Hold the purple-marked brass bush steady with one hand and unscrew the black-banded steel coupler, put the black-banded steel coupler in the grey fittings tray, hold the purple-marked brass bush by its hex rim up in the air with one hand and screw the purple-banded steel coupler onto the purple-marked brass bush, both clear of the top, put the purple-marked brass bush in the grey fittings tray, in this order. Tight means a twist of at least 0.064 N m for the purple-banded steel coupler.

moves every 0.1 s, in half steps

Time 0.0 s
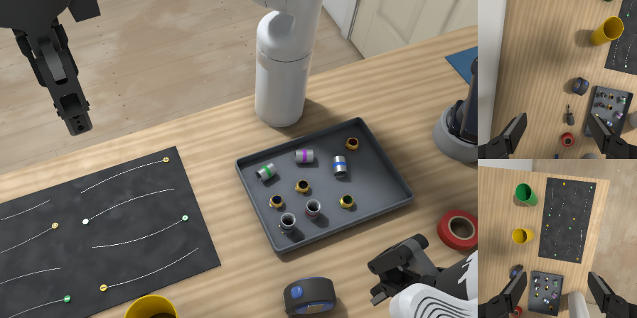C558 R453587322497599490451507587086e513490380 L535604266490600502446493584085e613506296

hold
L498502504500498500500
L495508512500496500495
L491518524500492498500
L486526533500488498487
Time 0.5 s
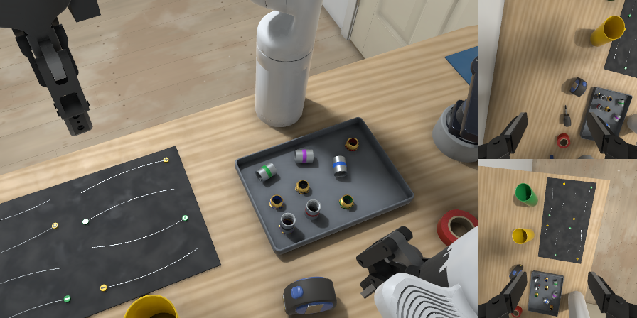C558 R453587322497599490451507587085e513490380 L534607270491600502442493581078e612507297

L482536547500484498500
L477544561500478496493
L473552569500476496500
L471552569500476498492
L473554571500476496500
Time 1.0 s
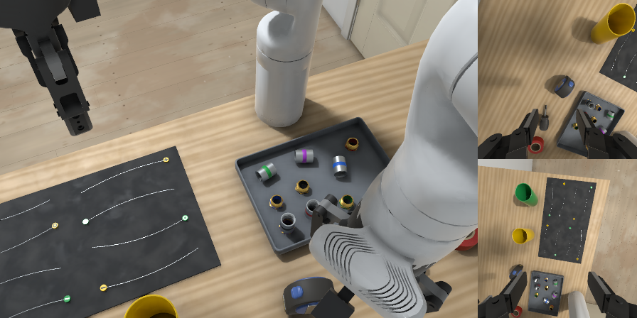C558 R453587322497599490451507587085e513490380 L527621287494600501425495566057e603511305

L472552573500476496493
L471552571500474496500
L471552569500474496493
L472552573500476496500
L473550569500476498494
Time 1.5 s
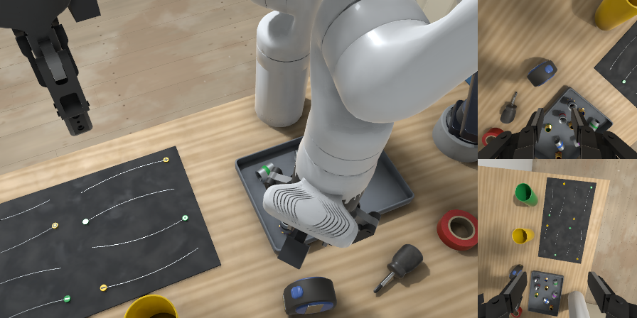C558 R453587322497599490451507587085e513490380 L519635307498600500411498546039e592521317

L475546559500478498500
L480538549500484498500
L486526537500488498500
L491516522500492500500
L495510512500496500500
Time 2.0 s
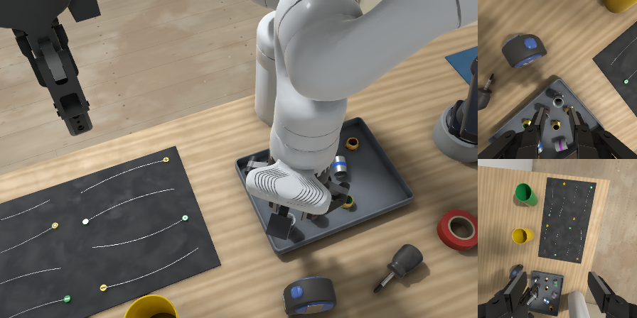C558 R453587322497599490451507587085e513490380 L515643318500600500406500534036e585529325

hold
hold
hold
hold
L500504502
L500514502
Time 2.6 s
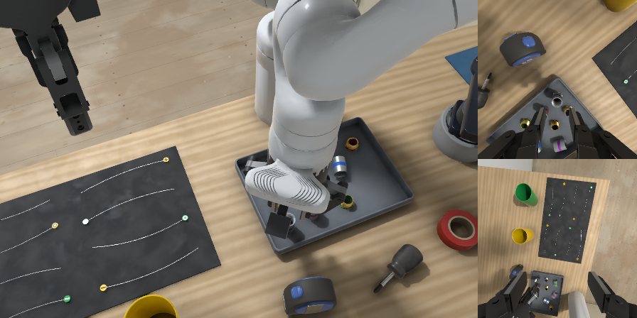C558 R453587322497599490451507587085e513490380 L515644318500600500406500533036e585529326

L502528504
L502538504
L502542504
L502542502
L500536502
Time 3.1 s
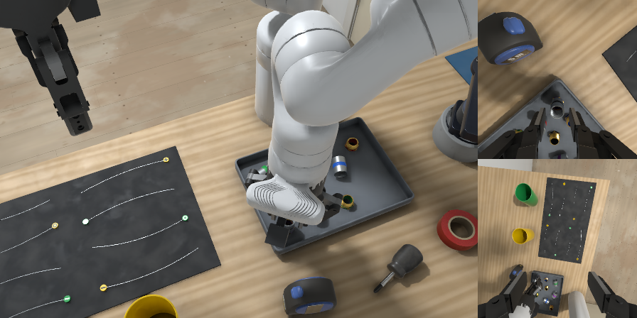C558 R453587322497599490451507587085e513490380 L515655319500600500406500533036e582533326

L500526500
L500514500
L500508498
hold
L500500500
L500500500500500500464
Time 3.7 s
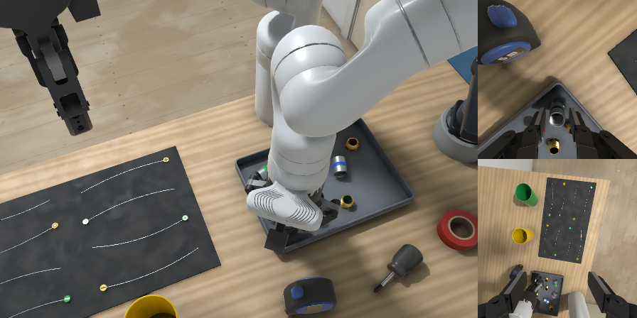C558 R453587322497599490451507587085e513490380 L515658319500600500406500533036e581535326

hold
hold
hold
hold
hold
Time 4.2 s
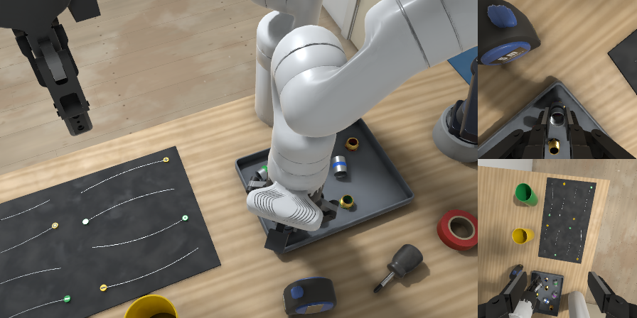C558 R453587322497599490451507587085e513490380 L515658319500600500406500533022e581535326

R502502500498496500500 L500496500
R506504502496492502500 L500490500
R512504505494486504500 L500480500
R516506503492478504495 L500470500
R520510503488472503500 L500458502
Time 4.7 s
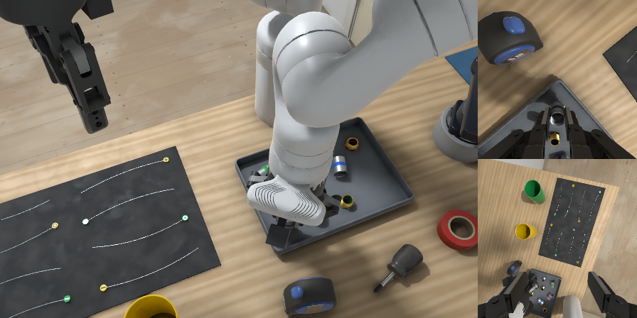C558 R456589322497599484439510578084e515490385 L515653319500600500406500533022e582533326

R522512505486470505493 L498448502498502502500
R522512505486470505500 L500448502496508504500
R524512503486468505500 L502456504496512504500
R526510505486468505500 L502466506494514506500
R524510505486468505495 L502472506492516510500
